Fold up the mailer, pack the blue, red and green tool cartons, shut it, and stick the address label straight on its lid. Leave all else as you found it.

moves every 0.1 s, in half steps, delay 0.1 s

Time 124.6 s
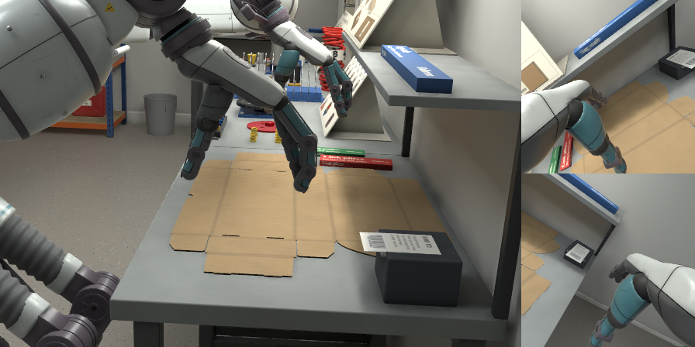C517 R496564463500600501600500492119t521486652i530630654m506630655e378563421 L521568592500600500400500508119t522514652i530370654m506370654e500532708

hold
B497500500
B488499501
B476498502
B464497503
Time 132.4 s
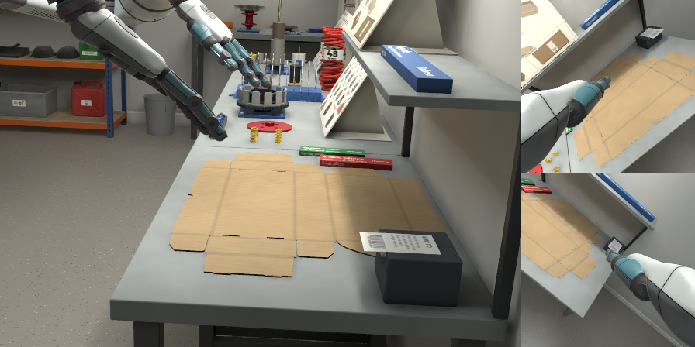C517 R453560487486599497598514511032t572628591i537672627m506690625e344464427 L469563622486599504403485519034t572372592i537325623m507310626e400537723

R586566562499488509500 L568560572502512508500i500500499
R595572570498486511500 L576570582502514511500i500495494
R599576575500486512500i500500499 L583572586502514511500
R601578576501486510500 L583574586502512511500
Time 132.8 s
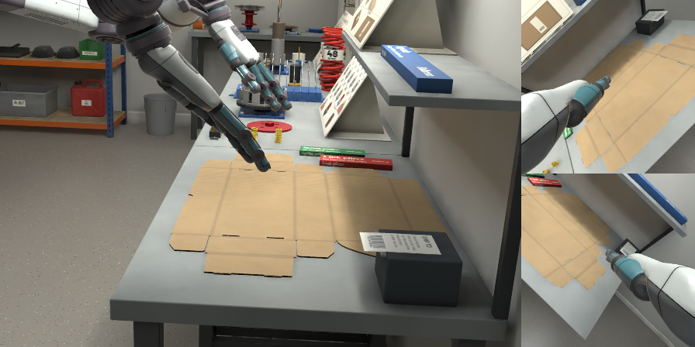C517 R470573499478597494595523519034t572628591i538675623m506690625e373458443 L482575636478597508407477527033t572372592i537328626m507310626e397540725

R599578575500488507500i500500499 L581572585502512508500
R599578575498490506500i500505494 L581570585503510507500i500500499
R594572572500490504500 L576566582501508506500e518506479
R582564562501492503500 L566560571502506504500i500500499e519504477
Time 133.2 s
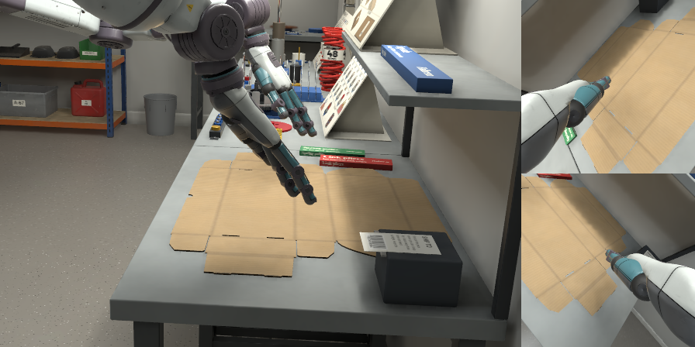C517 R491589514471595490591531527033t572628591i537672626m506690625e400469461 L499590654471595512412469535033t572372592i537326624m507310626e399543722

R571554552501494503500e558586546 L558550561502506504500i501495493e521504475
R557542541501496503500e538596522 L545540545502506501500
R530526519i500500499e517566504 L524520525
Re500520496
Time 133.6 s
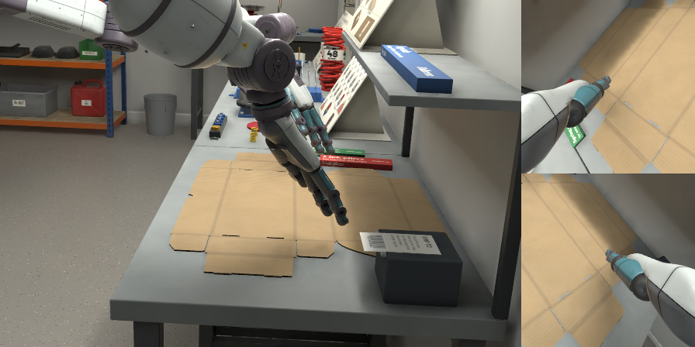C517 R506601526467594489588535531034t572628591i537674624m506690625e414487473 L512601668467594513415465538033t572372592i537327625m507310626e404544716

Ri500500499
Ri501506493
hold
R503502499
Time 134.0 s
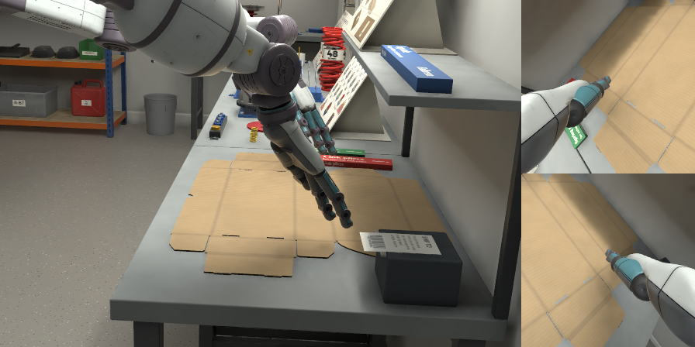C517 R507601526468594489589534531032t572628591i537672627m506690625e415489472 L512602669469594514414466539033t572372592i537326624m507310626e404544716

R503504499 L504502500
R503502499i500500499
hold
Ri500500499 L500500500
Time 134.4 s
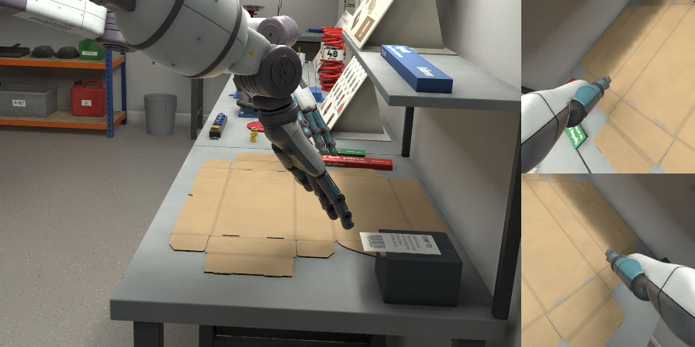C517 R507602526468594489588534532034t572628591i537675623m506690625e415490472 L513602669469594514414466539033t572372592i537326624m507310626e404544716

Ri501505494
hold
Le500520493
Ri500500499 Le497544482
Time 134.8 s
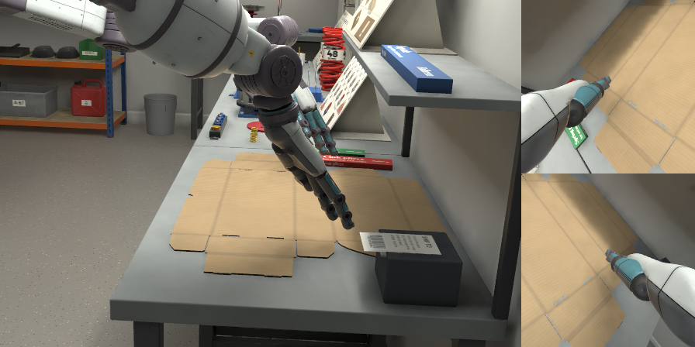C517 R507602526468594489588534532034t572628591i537674623m506690625e415490472 L513602669469594514414466539033t572372592i537326624m507310626e404544716

Ri500500499 Le498556473
Ri500500499 Le497556467
Ri500505494 Le499556464
L499502497e500554460
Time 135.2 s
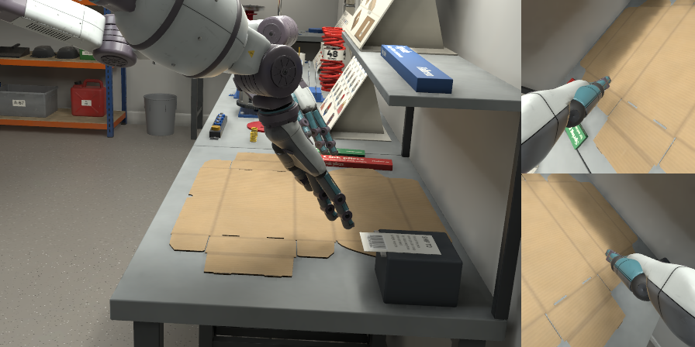C517 R507602526468594489589534531033t572628591i537672626m506690625e415490472 L513602669469594513414466539033t572372592i537326624m507310626e403554711

Le502554456
Le502550452
Ri500500499 Le504550448
Le504546446
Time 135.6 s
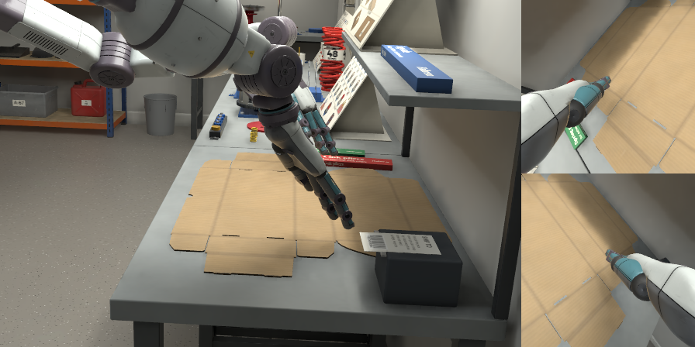C517 R507602526468594489588534532034t572628591i537675623m506690625e415490472 L513602669469594513414466539033t572372592i537326624m507310626e403566702

Ri500500499 Le506544442
Ri501505493 Le506540438
L499502497e508536436
Le509532434
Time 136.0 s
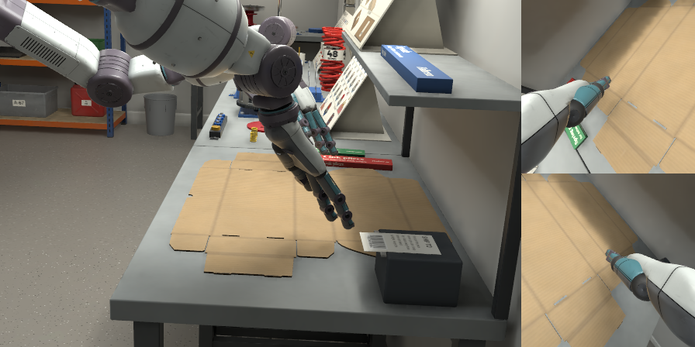C517 R507602526468594489589534532032t572628591i537672627m506690625e415490472 L513602669469594513414466539033t572372592i537326624m507310626e403575691

Le510528433
Le512526429
Le515520429
Le511512445
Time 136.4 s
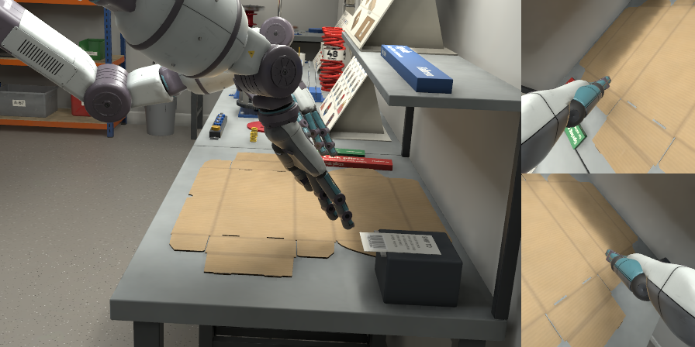C517 R507602526468594489589534532034t572628591i537674624m506690625e415490472 L513602669469594513414467539033t572372592i537326624m507310626e405582677

hold
hold
L500500500502500501500
hold
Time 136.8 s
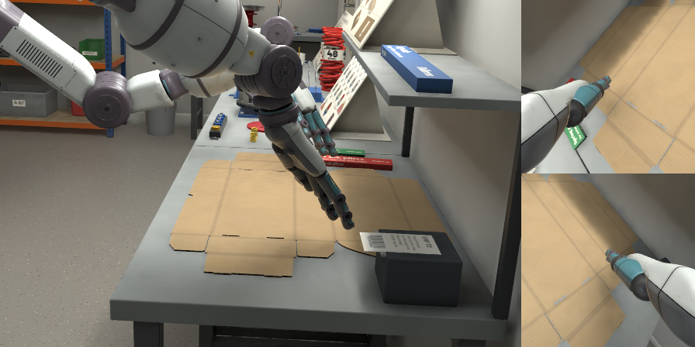C517 R507602526468594489589534532034t572628591i537674624m506690625e415490472 L513602669469594514414466539033t572372592i537326624m507310626e406583670

hold
Re496512491
Re491532477
Re488548474
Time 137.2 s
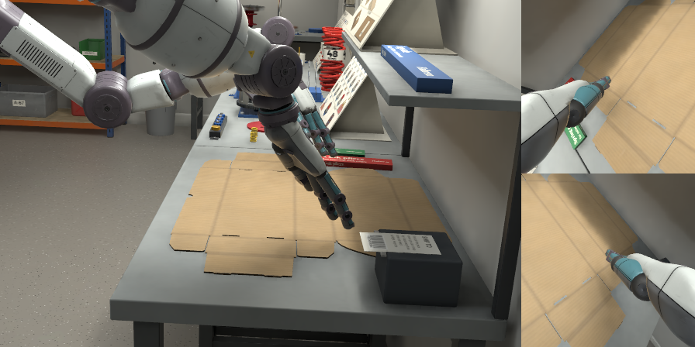C517 R507602526468594489589534532034t572628591i537674624m506690625e414490472 L513602669469594514414466538033t572372592i537326624m507310626e406583670

Re486558470
R499502497500500500500e485562471
Re488560478
Re487558480
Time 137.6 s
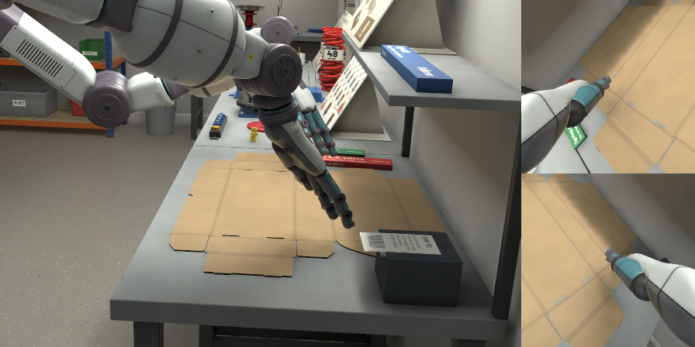C517 R507602526468594489588534532034t572628591i537674624m506690625e412501467 L513602669468594514414466538033t572372592i537326624m507310626e406583670

Re488556485
Re489556488
Re489554491
R498504499e490554494
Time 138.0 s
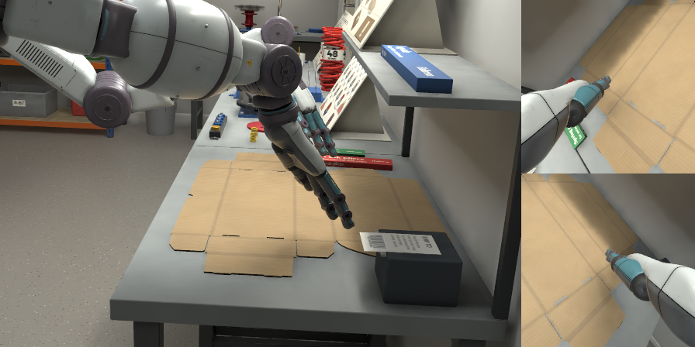C517 R508601526468594489589534532034t572628591i537674624m506690625e410513463 L513602669469594514414466538033t572372592i537326624m507310626e406583670

Re492536497
L500498500
hold
hold
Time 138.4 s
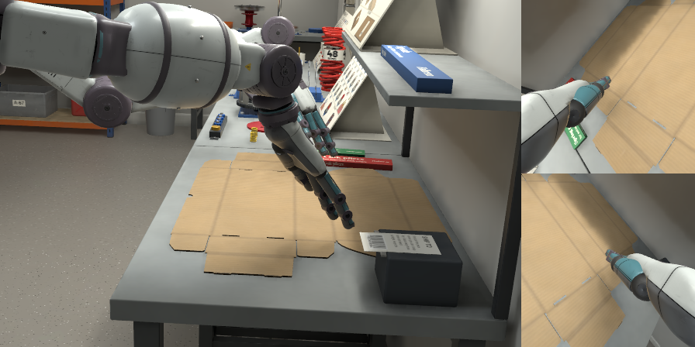C517 R507602526468594488589534532034t572628591i537674624m506690625e408520462 L513602669469594514414466538033t572372592i537326624m507310626e406583670

hold
R503522492e500500500 L504522500500502500500
R503542488e502502501 L508542503
R502544489e502504504 L506546502
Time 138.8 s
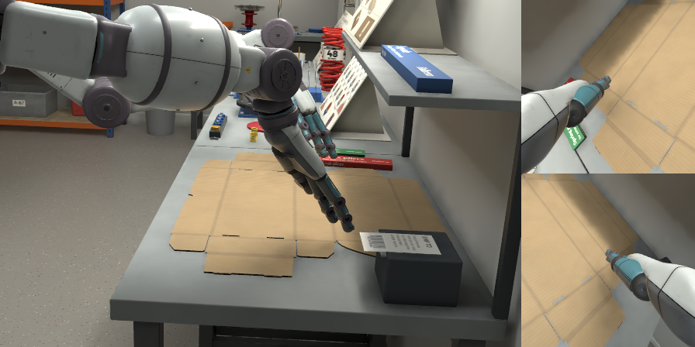C517 R507605525468594488588534532034t572628591i537674624m506690625e409520463 L513605669469594514415466539033t572372592i537326624m507310626e406583670

R502530497e502502504 L504530500
R500522500e502500504 L500520500
R494524498 L491524499
R477512492e489476484 L475514491m500500499
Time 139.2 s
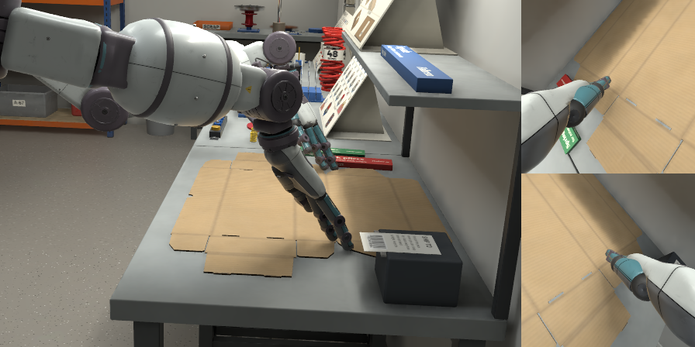C517 R507611524468594488588534532034t572628591i537674624m506690625e409521464 L514611669469594514414466539034t572372592i537326624m506310625e405585670

R454508483e478452467 L451510483
R440502476e474438462 L437506476m501503503
R436500474m500497503e473440464 L434504477i500496495m502503504
R438500475m500497504e476438471 L437504476i501496494
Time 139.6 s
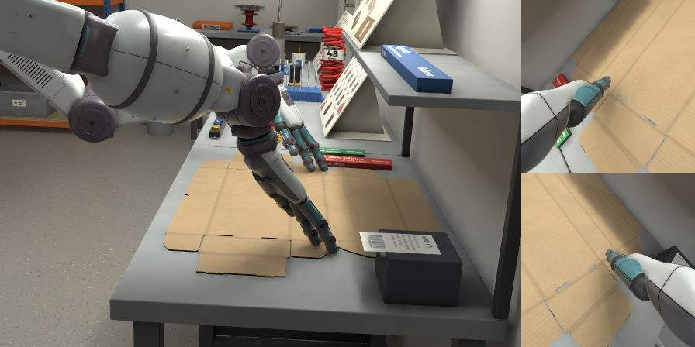C517 R498612521469594488589533532035t572628591i537674624m506692623e406513458 L504612665471595514414468539035t572372592i537326624m505308622e397592670

R438502477m500497504e471456467 L437504476i500500499m503503504
R441500477e464476463 L437502476m503505506
R438502475e459492460 L434504477m503505507
R440500476e464480467 L435502475i501495493m503506507
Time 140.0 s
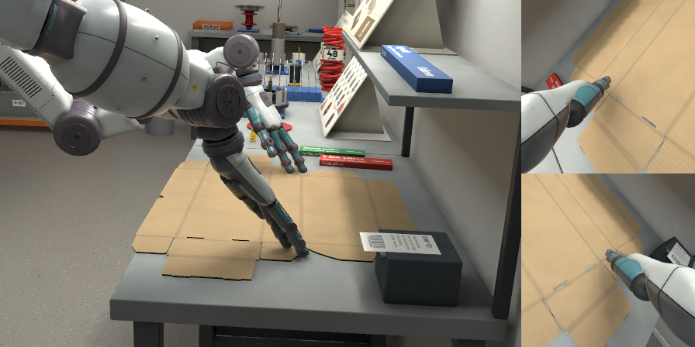C517 R485612516469595489589533532034t572628591i537674624m506690625e399504450 L492612661471595514413468539034t572372592i537328626m505308623e388601669

R438504477m501497503e468470472 L435506475i501493491
R441502477e467472474 L437506476m503506506e463528491
R440502479 L436506478i501496495
R446498480 L444502481i500501500m504507508
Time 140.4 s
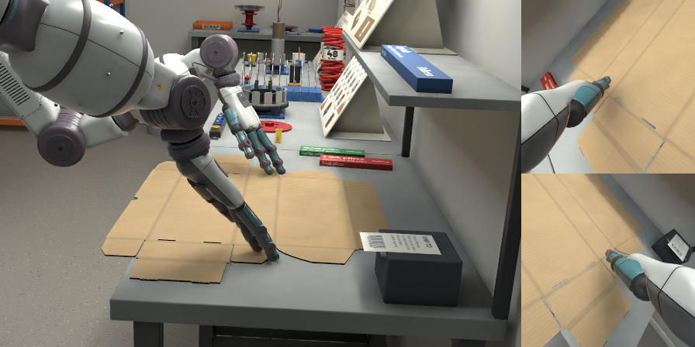C517 R473612511469595489589533532034t572628591i537674624m506690625e391499443 L479612656472595513413469539035t572372592i537325622m506309624e379608668

R452504486 L449506487
R461502494 L458504495
R469502500 L465506499i501495493
R483502501 L478506500i501494492m502505506
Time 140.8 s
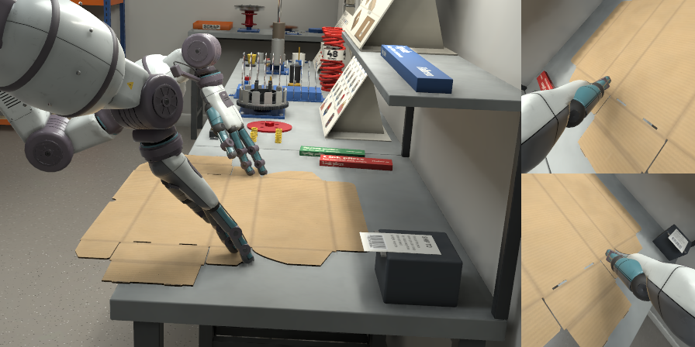C517 R463612509469594489589533532034t572628591i537674624m506689626e384498438 L469612654471595514413468539032t572372592i537329627m507310625e371612667

Li501494492
Rm501498503 Lm502506507
Li500501500
R500498500 Li500501500
R500474500 Lm502507507
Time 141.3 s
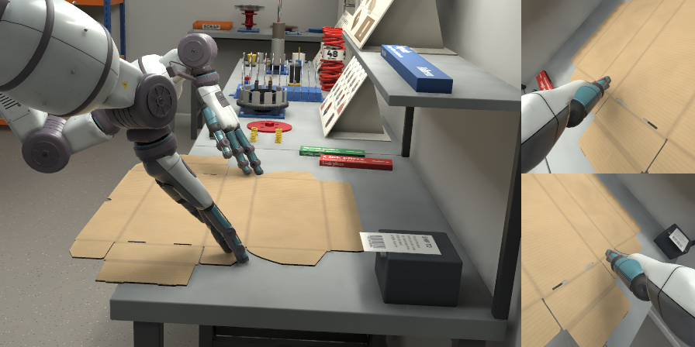C517 R462612509469594489589533532034t572628591i537674624m506690626e382498437 L468612654471595513413468539034t572372592i537327625m507310625e369612667

R502446501m501498502e488484492 Li501494492
R503428502m500500499 Li501493491
R502432501m500502498 Li501492490
R502456501m499502498 Li500496494
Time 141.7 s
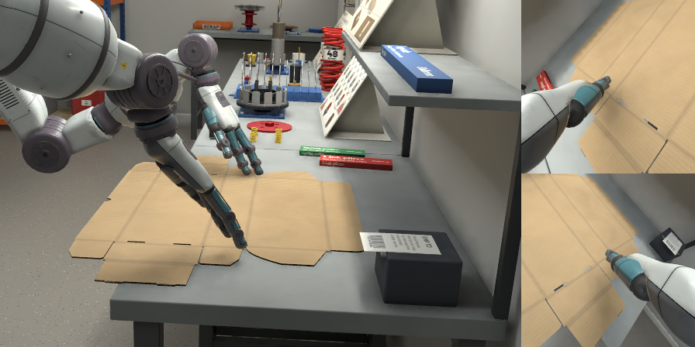C517 R461603509468594489589534532033t572628591i537674624m507687628e380495436 L468612654471595513413468539033t572372592i537327625m507310625e369612667

R502484501 Li500501500m502506507
Li500501500
Li500501500m501507508
R500500500 Li501494493
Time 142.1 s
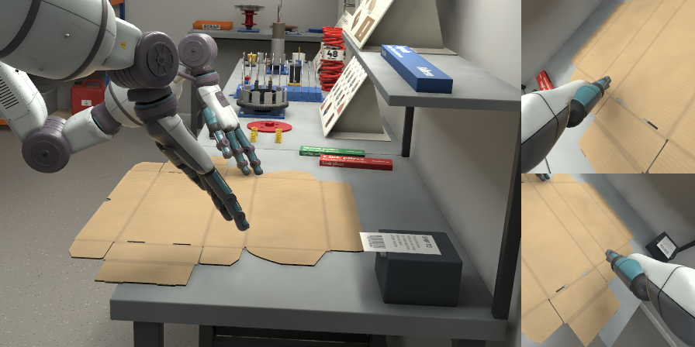C517 R462597509468594489588534532034t572628591i537674624m506689626e379492435 L468612654471595513414468539032t572372592i537328627m507310626e369612667

R499498497 Li501493492
R502498494498500499500 Li501494492
R503496488 Li500500499m501506507
R503492481498500499500 Li500500499
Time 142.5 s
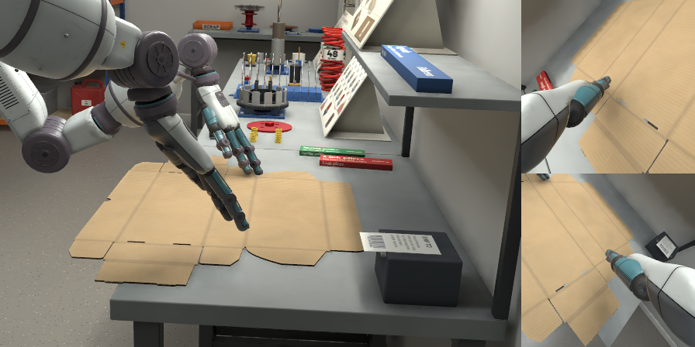C517 R462597508468594488589534532034t572628591i537674624m506689626e378492435 L468612654471595513414468539034t572372592i538325622m506311626e369612667

R504490472497500498500 Li500501500
R504488464497500498500 Li500495493m501505505
R504484460497500498500e480488490
R504482453494500498500e478482490 Le506498499
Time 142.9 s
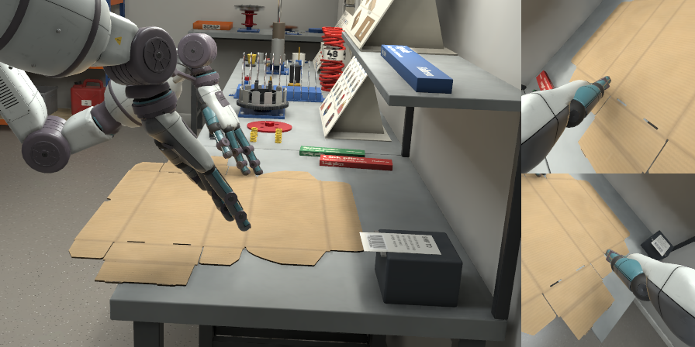C517 R462595503469594487589533531034t572628591i537674624m506689626e375492433 L468612654472595513413469539032t572372592i537329627m506310626e369612667

R503480447494500498500e476484489 Lm501506506
R502480442494500498500e467490484
R503472436493500496500e463482484
R499474431492500497500e463486484
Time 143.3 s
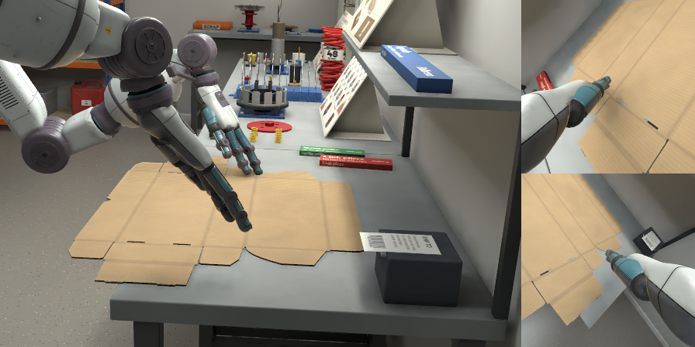C517 R463590490471594483590533530034t572628591i537674624m506689626e368488430 L468612654471595513414469539033t572372592i537326624m506311626e369612667

R497472427494500498500e460486484
R495472423494500498500e459490483 Li500501500
R491472421492500497500e452490482 Li501497495m501505506
R489470420492500497500e454494483 Lm501505506
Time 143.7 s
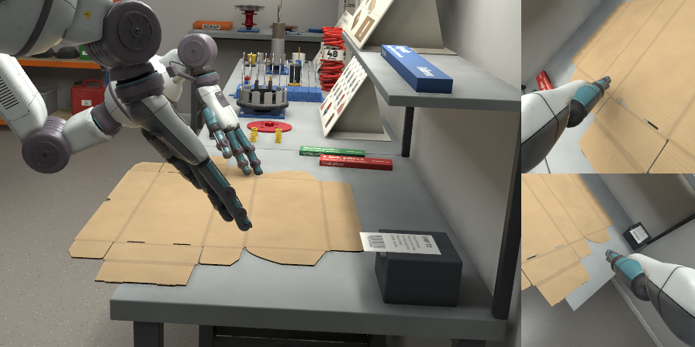C517 R462584474473594479590532528034t572628591i537674624m506689626e358486426 L468612654471595513414469539032t572372592i537328626m506311626e369612667

R485472419494500498500e450496482
R483472418496500500500e445498482
R479476418496500500500e447504483 Lm501505505
R478478419496498500500e449508484
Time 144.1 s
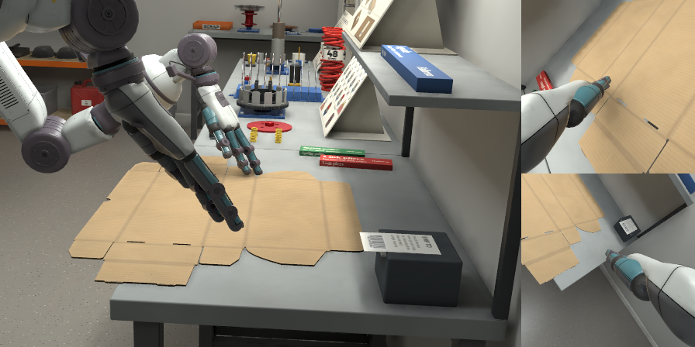C517 R459579460475594476591531528034t572628591i537674624m506689626e350485423 L468612654471595513414469539033t572372592i537326624m506311626e369612667

R476480423497498498500e446510484
R472486425498498499500e446518484 Lm501504505
R470488429498496499500e448524486
R471494434e451524488
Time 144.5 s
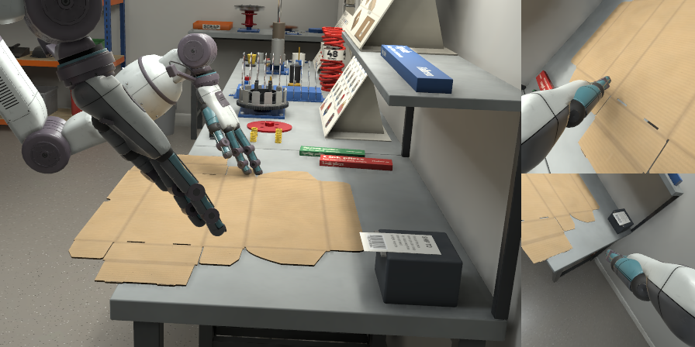C517 R454575443477594474591530528034t572628591i537674624m506689626e338489419 L468612654471595513414469539033t572372592i537326624m506311626e369613667

R470500438500496500500e454526490
R472502444503494499500e456532491 Lm501504504
R472506451503492499500e458538492
R475512458503492499500e462546492
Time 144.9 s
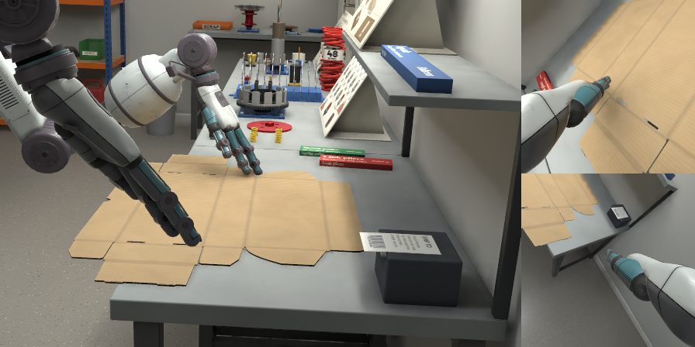C517 R448575430479594474590529532034t572628591i537674624m506689626e327495417 L468612654472595513414469539033t572372592i537326624m507311626e369613667

R478516464504492498500e467548496
R479520470506490499500
R483522478507488497500e475548498
R488526485507488497500e481554500 Le509500501
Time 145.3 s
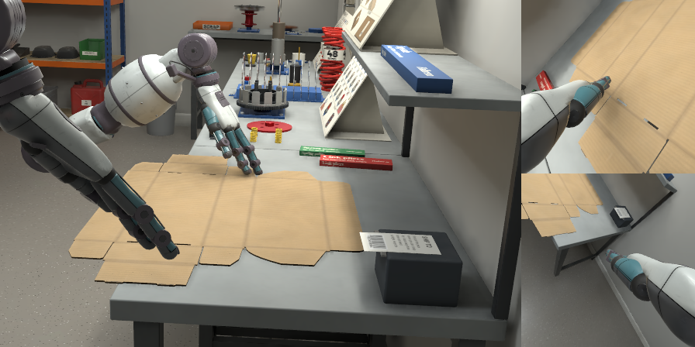C517 R443578423482595476588526539034t572628591i537674624m506689626e320505415 L468612654471595513414468539033t572372592i537326624m506311626e369612667

R493528493507488497500e485558502
R500528500508484495500e491560504
R502538508508482495500e497564505
R509534513506482494500e503558507
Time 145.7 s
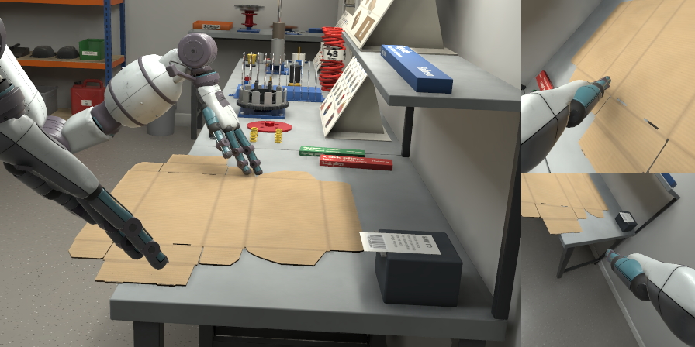C517 R441583422487597480585521549034t572628591i537674624m506689626e316517416 L468612654471595513414468539033t572372592i537326624m507311626e369612667

R511530516506484494500e507552507
R515528521508482495500e511554509
R519526526506482494500e517556511
R524522529507482493500e517548511
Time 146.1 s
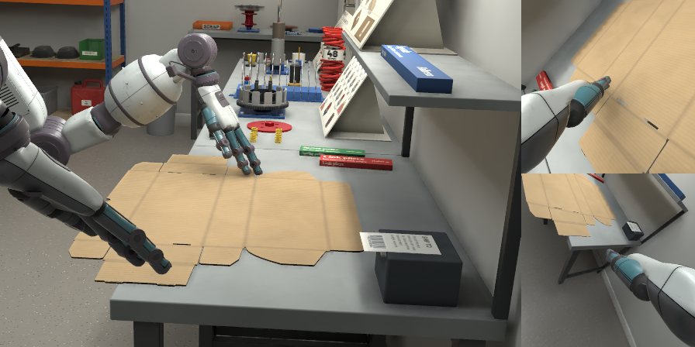C517 R444590426494599484577515562034t572628591i537674624m506689626e318532418 L468612654471595513414468539033t572372592i537326624m506311626e369612667

R523522534507482493500 Lm500504504
R527518536505482492500
R529518537504482493500
R531516537504482493500e527536513 Lm501504505
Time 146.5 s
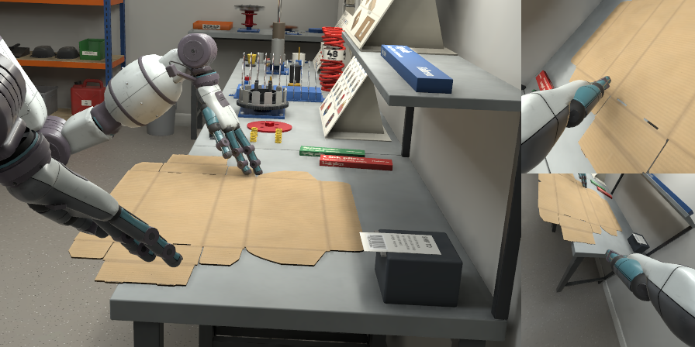C517 R449594433501599488570508571034t572628591i537674624m506689626e321539420 L468612654471595513414468539033t572372592i537326624m506311626e369612667

R530512538504484493500e526530512
R529508537504484493500e526528512
R529506537504484493500e527528513
R528506534503486492500e526524512
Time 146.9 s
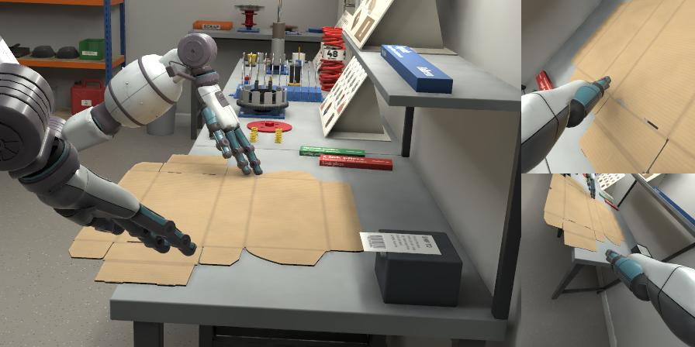C517 R455596441507599491561503579034t572628591i537674624m506689626e327546422 L468612654471595513414468539033t572372592i537326624m506310626e369612667

R526504533503488492500e521520511
R524502529503488495500e521518511
R521502527503490495500e521514508
R518502523500490496500e516512508
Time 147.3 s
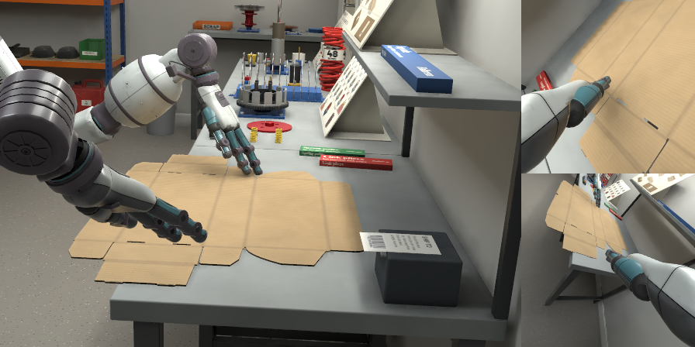C517 R461597448513599494553498585034t572628591i537674624m506689626e333550425 L468612654471595513414468539033t572372592i537326624m506311626e369612667

R515500521500492496500e515510507
R514500516502494497500e513508506
R509502513501496498500
R507500507501496498500
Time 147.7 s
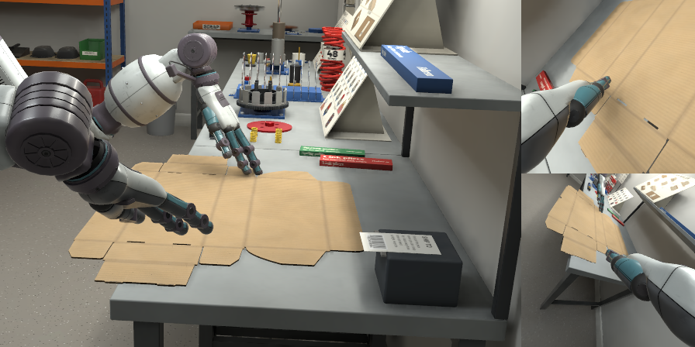C517 R464597452516599496547496588034t572628591i537674624m506689626e336552426 L468612654471595513414468539033t572372592i537326624m506311626e369612667

R504500505
Lm500503504
hold
hold
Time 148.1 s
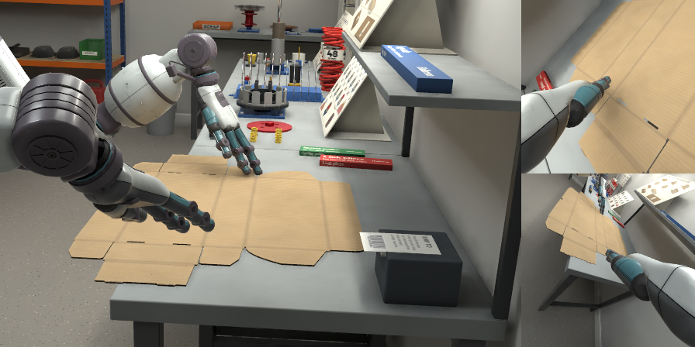C517 R465597454517599497546495589034t572628591i537674624m506689626e337553427 L468612654471595513414468539033t572372592i537326624m506311626e369612667

hold
Lm500504504
R500500500
Lm501503503
hold
Lm501503503
hold
R502502501 L500502500
R516510508502496501500 L500484500
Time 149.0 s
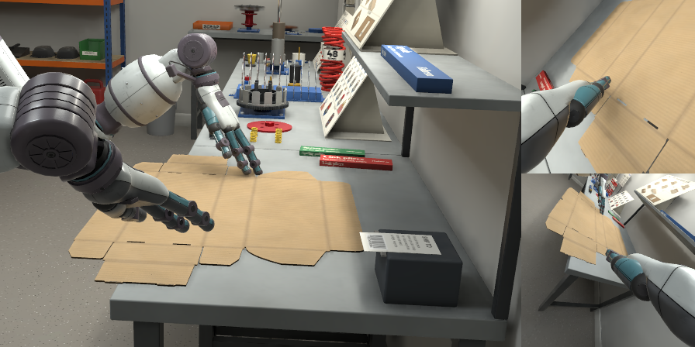C517 R465597454517599497546495589034t572628591i537674624m506689626e337553427 L468612654471595513414468539033t572372592i537326624m506310625e369612667

R533520516504492500500 L497466498e522484521
R541526521507490500500 L479468482501504498500e499488547
R541526521507490500500 L454484461500510493500m500498498e465498563
R540524523506488502500 L429500443500514488500e437504576
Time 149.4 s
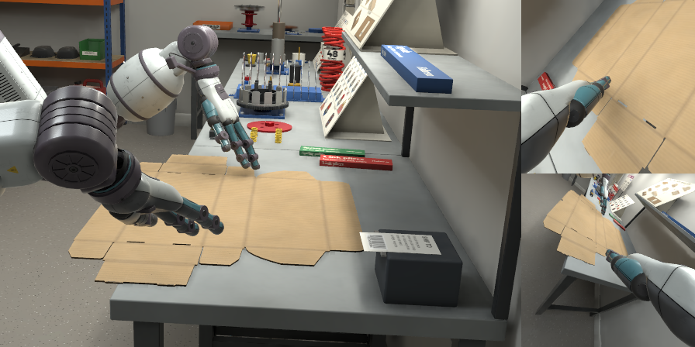C517 R470600456517599501541492591034t572628591i537674624m506689626e343558430 L466607652471595515414467540032t572372592i537326624m507313629e371611672

R541524521506488502500 L416510430500516486500m499498497e426500583
R541526521506490502500 L411518424498518485500i500501500e417510559
R541526521507490500500 L411520424496520483500i500497495
R540528523507490500500 L409520423496520483500m500499500
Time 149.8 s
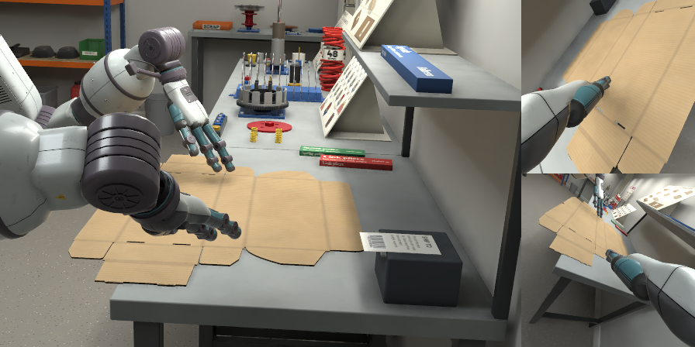C517 R479605461515599507534488593034t572628591i537674624m506689626e355563438 L451609639483597519416476549032t572372592i537327625m506311626e357611686

R541526521506490502500 L411518424497518482500
R541524521504490500500 L411518424497518482500
R540524523504488500500 L412520425498518485500
R540526523507488500500 L416520430498518485500
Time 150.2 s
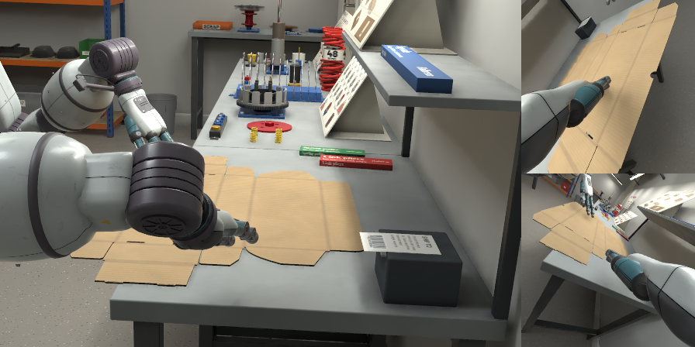C517 R487610466514598514526483595034t572628591i537674624m506689626e367566445 L433612623499598519421487561034t572372592i537326624m506310626e339616686

R543526522507490500500 L424522437500516486500
R541528521504490500500 L449526458499512490500
R538528522504490500500 L477530481
R533534523504492500500 L495532497
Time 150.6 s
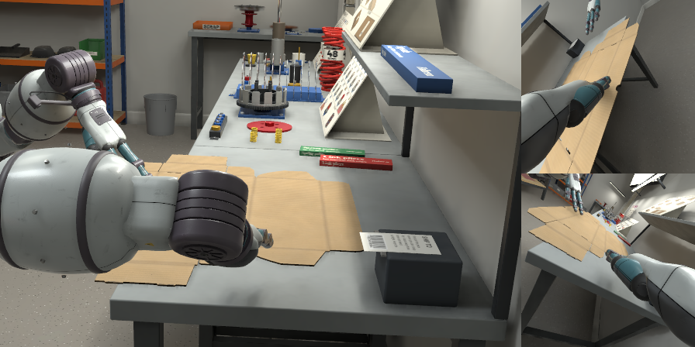C517 R496616471512597520518478596034t572628591i537674624m506689626e380567455 L418617611511598518428495569033t572372592i537326624m506310626e324618686

R525544523502494501500 L499534502
R518550521 L499534502
R512550522 L499534502i501497495e478502498
R509534546 L499526502
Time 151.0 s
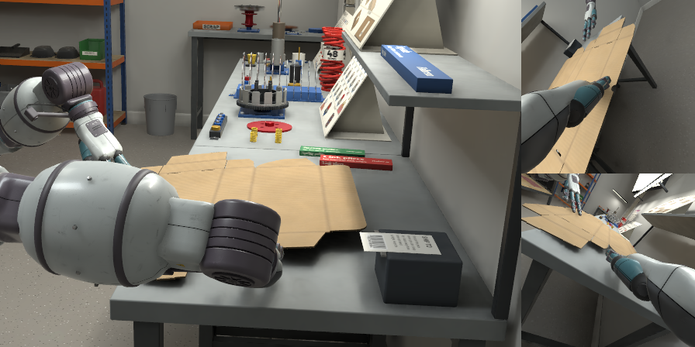C517 R501624476511597523514476596034t572628591i537674624m506689626e390566463 L417623610512598517428497569034t572372592i537326623m506309624e319618688

R506516573 Li500501500
R507504590e481530507 Lm503504504
R504502590e486526508 Li501496495
R504500590e491524513
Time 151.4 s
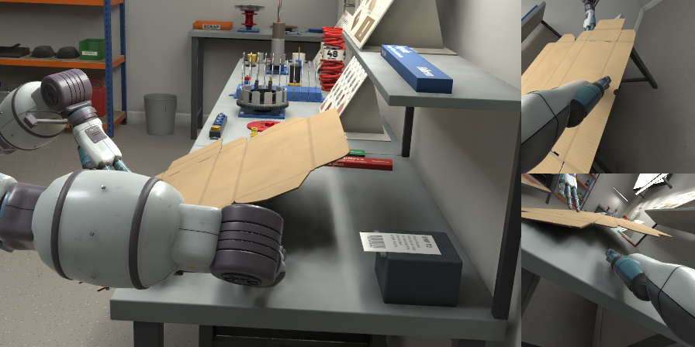C517 R503629490511597522514476596034t572628591i537674624m506689626e389571467 L417626610513598516428498569033t572372592i537329627m505308623e315618688

R505502586 L502504501i501494493
R504502557 L502500501m503504505
R502500523 L502492501i500501500
L502478501i499500500m503505506
